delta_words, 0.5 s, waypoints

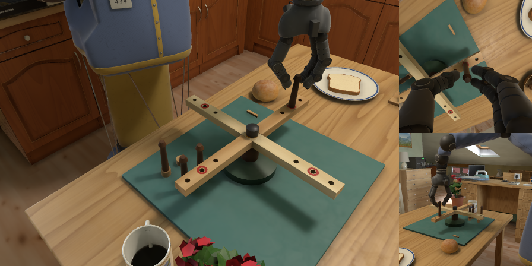R 226 383 638, 5 100 -4, 98 -4 19, 24, tips 0 -24 176, 15 22 178, -15 23 178. Camera 577, -1 65 76, 100 2 0

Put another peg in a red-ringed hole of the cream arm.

R left 1 up 34 open 1t500500500i500501500m500501500
